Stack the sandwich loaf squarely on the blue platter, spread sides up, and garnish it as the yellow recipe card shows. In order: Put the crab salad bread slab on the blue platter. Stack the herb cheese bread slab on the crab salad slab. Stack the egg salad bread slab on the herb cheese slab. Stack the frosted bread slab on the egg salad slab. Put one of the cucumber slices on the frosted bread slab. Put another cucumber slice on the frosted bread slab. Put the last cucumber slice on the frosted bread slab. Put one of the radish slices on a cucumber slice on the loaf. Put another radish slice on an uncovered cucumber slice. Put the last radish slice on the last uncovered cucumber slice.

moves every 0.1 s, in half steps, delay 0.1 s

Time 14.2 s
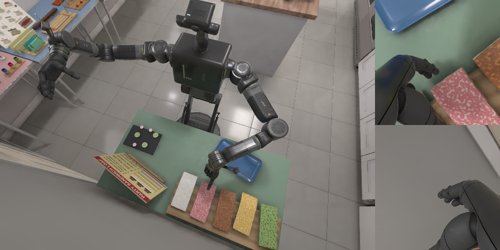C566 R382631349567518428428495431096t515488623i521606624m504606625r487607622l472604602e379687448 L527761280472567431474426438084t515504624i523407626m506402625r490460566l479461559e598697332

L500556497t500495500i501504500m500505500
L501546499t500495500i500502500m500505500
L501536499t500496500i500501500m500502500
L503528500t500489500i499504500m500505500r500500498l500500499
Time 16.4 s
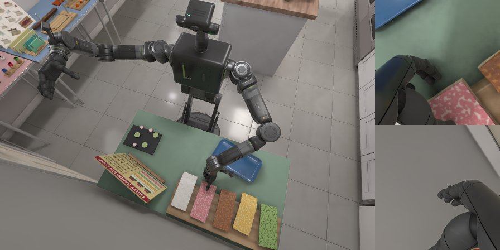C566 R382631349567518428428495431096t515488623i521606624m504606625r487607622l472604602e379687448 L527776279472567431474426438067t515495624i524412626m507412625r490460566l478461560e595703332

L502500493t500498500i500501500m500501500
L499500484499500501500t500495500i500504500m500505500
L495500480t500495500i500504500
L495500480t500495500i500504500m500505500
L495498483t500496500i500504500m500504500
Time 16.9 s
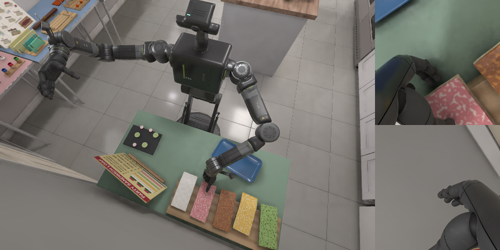C566 R382631349567518428428495431096t515488623i521606624m504606625r487607622l472604602e379687448 L526777275471567431474425439058t515490624i524416626m507417625r490460566l478461560e593704331

L496496487i500501500m500501500
L499492496t500494500i500503500m500503500r500500497l501500498
L503488503t500497500i500504500m500505500r500500499l501500500
L504488504t500492500i500510500m500510500r500500501
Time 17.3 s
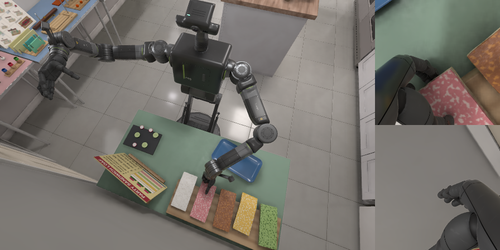C566 R382631349567518428428495431096t515488623i521606624m504606625r487607622l472604602e379687449 L525776273471567431474425439050t515485624i524419626m507420625r490460565l479461559e592704331

L506488503t500489500i500512500m500512500l500500501
L503490503t500489500i500513500m500512500r500500501
L503490503t500490500i500512500m500511500
L503492503t500492500i500506500m500506500
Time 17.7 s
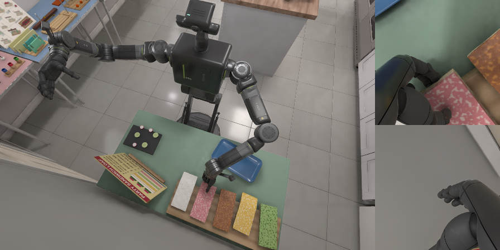C566 R382631349567518428428495431096t515488623i521606624m504606625r487607622l472604602e379687448 L525774274471567431474425439026t515474625i524433626m507434626r490460566l479461560e593703331

L503494503t500496500i500505500m500504500
L503494503i500502499
L504494504t500495499i499506499m499505499r500500499l500500499
Lt500493498i499506499m499505498r500500497l500500497
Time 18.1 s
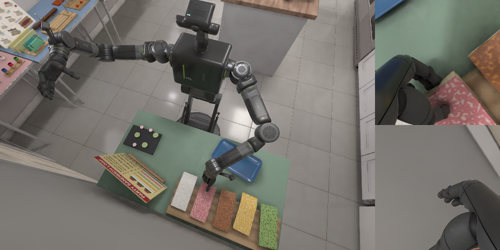C566 R382631349567518428428495431096t515488623i521606624m504606625r487607622l472604602e379687448 L526773274471566431474425439017t515470625i524438626m507438626r490460566l479461560e593702331

L503498503
L503498503m500503499r500500497l501500497
L504498504t500497499r500500497
Lt500499500i500501500m500501500r500499498l500499499
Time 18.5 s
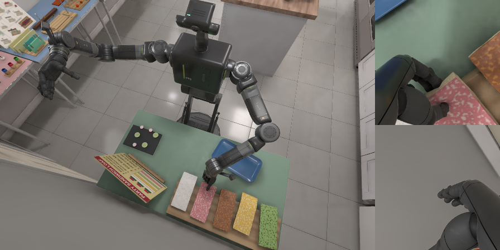C566 R382631349567518428428495431096t515488623i521606624m504606625r487607622l472604602e379687448 L526773275471566431474425439011t515467624i523442625m506442625r490460563l479461556e593702331

hold
L503498503r500499501l500500501
hold
Lr500500502l500500502
hold
L501496501t500498499l500500501
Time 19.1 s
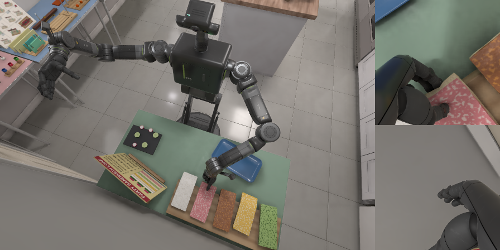C566 R382632349567518428428495431096t515488623i521606624m504606625r487607622l472604602e379687448 L526773275471566431474425439012t515469625i523441626m506442625r490459563l478460557e594702331

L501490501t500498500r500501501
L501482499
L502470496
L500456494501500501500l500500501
